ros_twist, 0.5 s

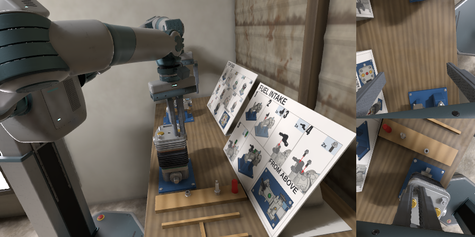R 587 -107 192, 1 1 -100, -88 -47 -1, 12. L 547 198 223, 0 -1 -100, -97 -25 0, 126. Base. Camera 730 -701 493, -21 89 -39, 98 18 -13

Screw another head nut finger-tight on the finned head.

right_twist: {linear: {x: -0.001, y: 0.001, z: -0.001}, angular: {x: 0.01, y: 0.02, z: -1.07}}
right_gripper: {position: 0.000}
left_twist: {linear: {x: 0.000, y: 0.000, z: 0.000}, angular: {x: 0.00, y: 0.00, z: 0.00}}
left_gripper: {position: 0.126}
cmd_vel: {linear: {x: 0.000, y: 0.000}, angular: {z: 0.000}}
